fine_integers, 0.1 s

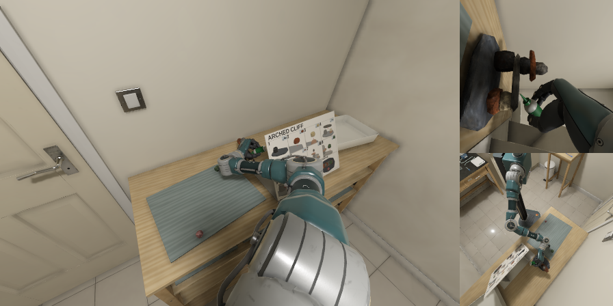R 341 -713 99, -58 -70 -42, 58 -71 40, 25, tips 15 26 124, 24 67 125, 6 66 125, -11 43 56, -22 42 51. Base. Head -57 41. Camera 97 -77 671, 41 -63 -66, -84 -54 0
34073,-71256,9882,21479,4660,-11056,2545,1491,2602,12404,2397,6671,12530,582,6623,12502,-1054,4323,5572,-2196,4193,5088,0,0,0,-9999,7201

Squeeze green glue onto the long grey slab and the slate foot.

34084,-71235,9420,21480,4672,-11052,1044,1583,3756,12114,2323,6130,12409,558,5985,12262,-1078,4357,5548,-2147,4182,5105,11,-17,-2,-9978,7199
